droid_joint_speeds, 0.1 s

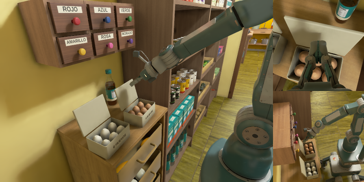R joints -3 -6 129 67 19 100, 483 82 167, 71 33 -62, 42 -91 0, 0. Camera 61 567 429, 58 -70 -42, -78 -62 -4

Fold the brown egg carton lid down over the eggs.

[-0.07, 0.19, -0.09, 1.60, -0.10, -1.44, 1.00]
